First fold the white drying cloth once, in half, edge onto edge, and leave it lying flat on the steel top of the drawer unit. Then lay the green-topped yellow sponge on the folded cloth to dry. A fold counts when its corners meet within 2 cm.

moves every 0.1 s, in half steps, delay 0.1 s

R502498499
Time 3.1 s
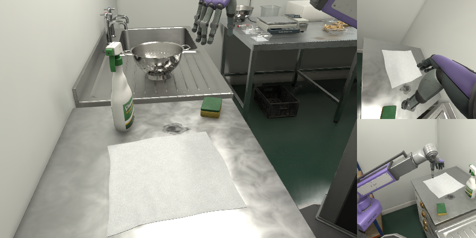C531 R526548433500600500438500422093t515490622i521603619m504605623r487605619l472601598e563508451

Rm500499500
Ri498500500m500485501r500493502l500498501
Ri496500500m500461494r500464501l501481507
Ri495500500m501442477r501442485l504457503
Rm502448466r503438464l509439482
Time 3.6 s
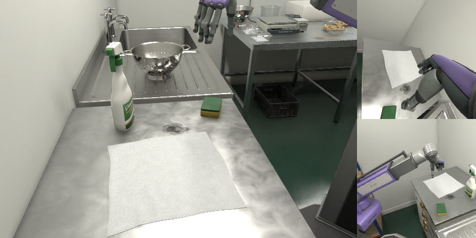C531 R526548433500600500438500422081t515490622i518603619m504568618r487572621l473583605e563507451

Rm502469470r504460461l509450468
Ri499500500m501488483r503483471l507473470
Rm501496493r501495487l503492483
R499500498m500499497r500498494
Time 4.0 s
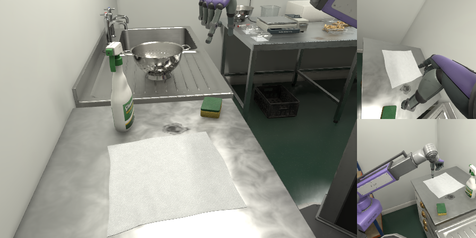C531 R526548433500600500438500422065t515490622i516603619m506537589r491532582l481533575e563507451

R490510489500504500500t500504500i500497501r500499497l501499497
R475526475500508500500t500508500i500494502
R456542456500516500500t500510500i499491503l501500499
R443554443500520500500t500511500i499490503
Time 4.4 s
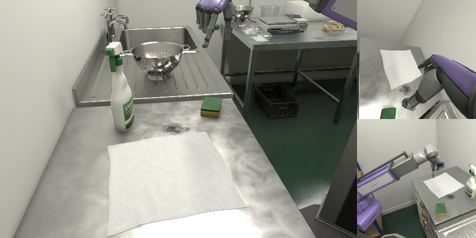C531 R521552428500600500434500425055t515497622i516598620m506536587r491531578l481532571e560511447

R434562433502522499500t500511500i499489502
R431566430502524499500t500511500i500489502
R429568431500524500500t500510500i500489501
R429568431501526502500t500508500i500490501
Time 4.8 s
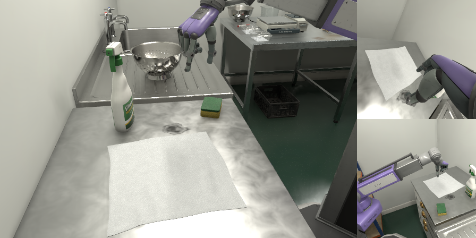C531 R510563417502600501424502435038t515508622i515586623m506536587r491531578l481532571e553518437

R431568430501524502500t500506500i500490500
R430568428501526502500t500504500i500490500
R431568430501524502500t500505500
R429566431501524502500t500506500
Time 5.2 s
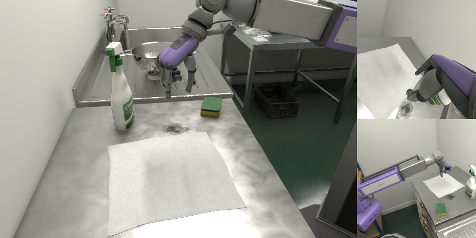C531 R496577404502600501415502448024t515516622i515574623m506536587r491531578l481532571e543529424

R429568431501524502500t500498500i500498500
R428568429501526502500t501507498i501488498m500499498r500500498l501500498
R431566430501526502500t500498500i499500500m501500500r500500499l501500500
R432564434500524500500t500502500i500503500m500500501
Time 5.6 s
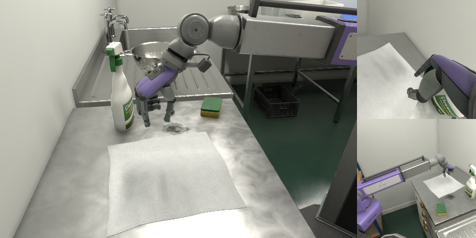C531 R482590391503600501407503462016t515520622i516566622m506536586r491531578l482532570e532540409

R438558440500522500500t500500501i500505501m500500501r500500501
R447550448501518502500t501514497i502489498m500499498r500499498l501500499
R465534463501514502500t500502500i500501500m499500500r500501500l500501501
R484514482t499501500m500500501r500501500
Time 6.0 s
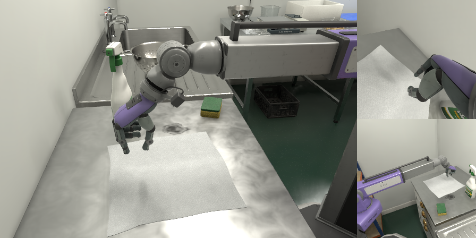C531 R471601380503600501403503475009t516526621i516565622m506536586r491531577l482532570e521550396

Rt499496501m500501501r500500501
R503498501
Rl501500500
hold
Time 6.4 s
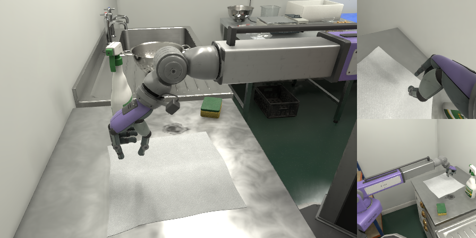C531 R469602378503600501403503477016t515524622i515571623m506537587r491531579l482532571e519552393

hold
R503496501
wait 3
R491522492
R480546484
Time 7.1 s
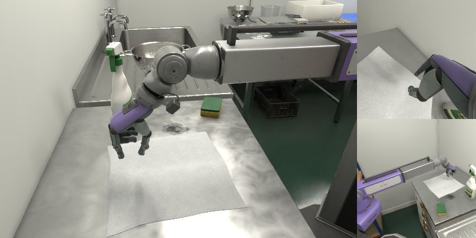C531 R469602379503600501403503477016t515524622i515571623m506537587r491531579l482532571e519552393

R477562480
R482562485
R493556492
R499546496
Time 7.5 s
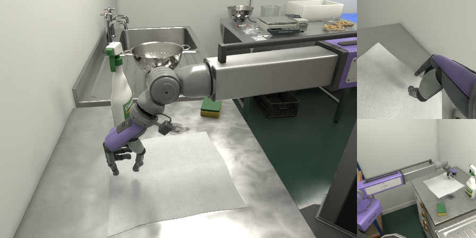C531 R465615375503600501403503477016t515524622i515571623m506537587r491531579l482532571e515563390

R502528499
hold
hold
hold
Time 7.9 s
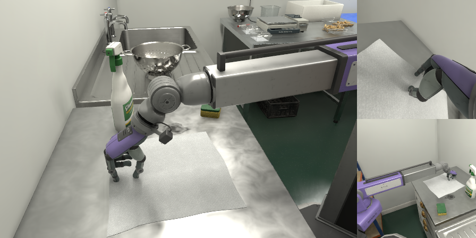C531 R465618375502600501403502477015t515524621i515571623m506537587r491531579l482532571e515566390

R501510502499500498500t500502501i500497500
R501508502t500502500r500500499
Rt501508498i501491499m500499497r500499497l501499498
Rt502515496i502485497m500498496r500499496l501499496
Rt501515496i502484497m500498496r500499496l502499496
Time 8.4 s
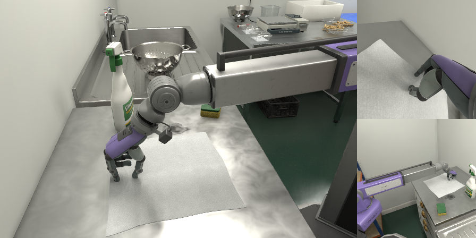C531 R465618375502600500403502477005t516531620i515566623m506536584r492531577l482532569e515566390

Rm500498496r500499496l502499496
Rm500498496r500499496l502500496
Rt500503500i500496499m500499496r500499496l501499496
R503500501m500499496r500499496l501499496
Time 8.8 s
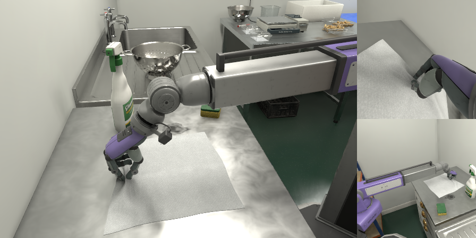C531 R465618375502600500403502477000t516540618i517555620m506534580r492529572l484531563e515566390

R503498501t501503499i501496499m501499496r500499496l501499496
R503496501t501504499i501495499m501499496r500499496
R503490501i501494499m500499496r500499496
R505480503t500509498i501490497m500499496r500499496l500501499
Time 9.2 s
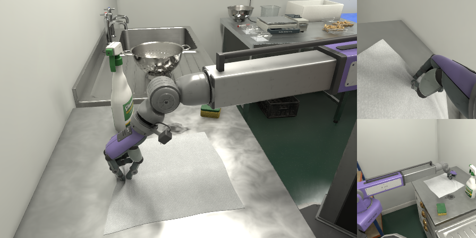C531 R465618375503600500403503477000t516540619i517555621m507532575r492528569l484530559e515565390

R509472503t501512498i502488496m500500496r500500496l500501499
R516462505l500501499
R523460505t501512497i502487496m500500497
R518470504t501513496r500500497
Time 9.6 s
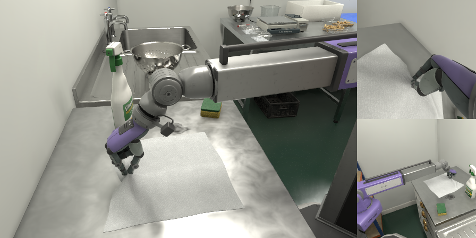C531 R468612376503600501403503477000t516541620i517555621m507532571r492528566l483531557e517560391

Ri502486495m500500499
hold
Rt501513495r500501498
hold
R523490505
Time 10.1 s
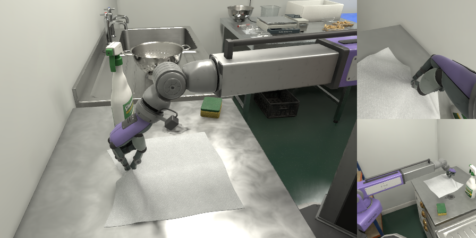C531 R469610376503600501403503477000t515542621i517555621m507532570r492528565l483531557e518559391

R559476514
R591466520
R605466524
R605476524
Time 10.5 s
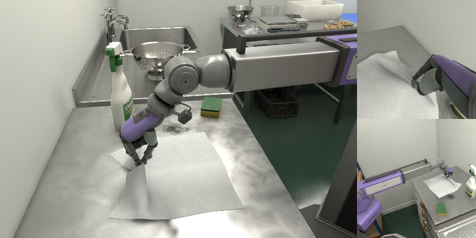C531 R480606378502600500403502477000t515542621i517555621m507532570r492529564l483531557e532555394

R605484524
R598496522
R587506520
R573518516
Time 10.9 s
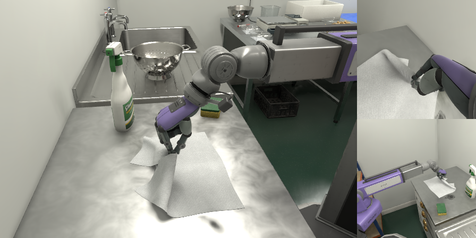C531 R497603382502600500403502477000t515542621i517555621m507532570r492529564l483531557e547553397

R559528514
R544538511
R532546508
R520540504
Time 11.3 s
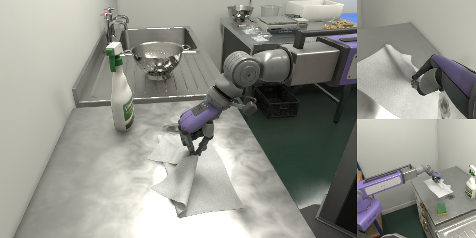C531 R510608385502600500403502477000t515542621i517555621m507532570r492529564l483531557e559557400

hold
R503504501
hold
hold
hold
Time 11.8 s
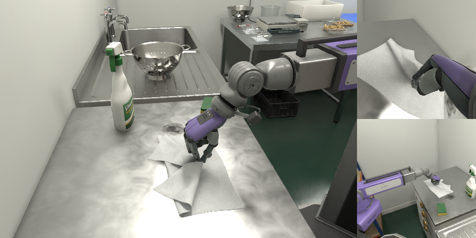C531 R512614386503600501403503477000t515542621i517555621m507532570r492529564l483531557e561562401

R506500500
R511500503
hold
R505498503
Rt501506497i501493498m500500503r499500502l500500502
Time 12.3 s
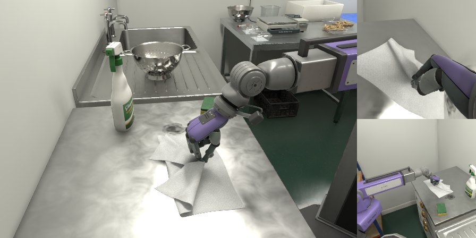C531 R513614386503600501403503477000t515542621i517555621m507532570r492529564l483531557e563562401

R502496499t500492500i499506501m500501506r499501506l500500505
Rt499483501i498515502m499503514r499502512l499501511
Rt500482501i498518502m499504511l500501508
Rt500487501i499512501m499503509
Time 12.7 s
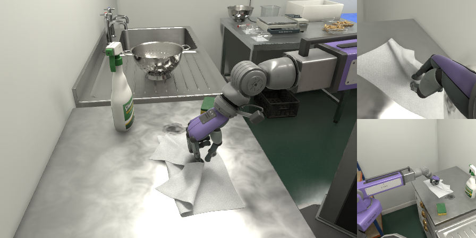C531 R514613386503600501403503477008t515528622i515567623m506535582r492530575l482531565e563561401

Rt500495500m500501503r500501503l500501502
Rm500501502l499501505
Rm500500502
Rl500500503
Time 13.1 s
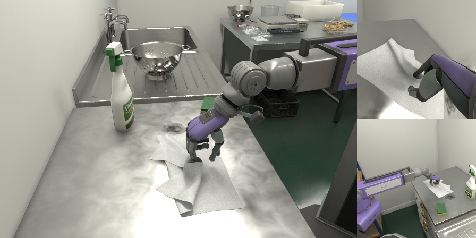C531 R514613386503600501403503477016t515523622i515572623m506537585r491531578l482532570e563561401

hold
R501496502
hold
R500492500
R500492500
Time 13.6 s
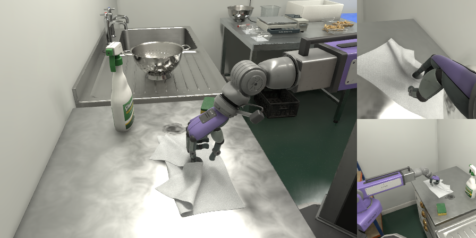C531 R514613386503600501403503477016t515523622i515572623m506536587r492531578l482532570e563561401

R500488500
R500482500500502500500t500501500
R494462494500514500500t500504500i500497500
R487444487500528500500
